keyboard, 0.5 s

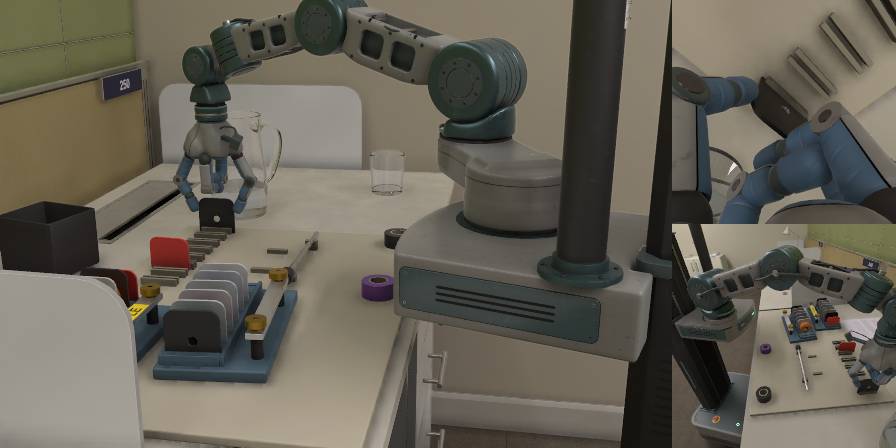R -231 411 1514, 0 100 0, -98 0 19, 65, tips 0 -42 157, -17 0 123, 0 42 157, 22 0 94. Base. Camera 480, 0 29 96, 100 1 0

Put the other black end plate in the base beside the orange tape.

> d2 r27 s9 x15 middle 0 -1 0
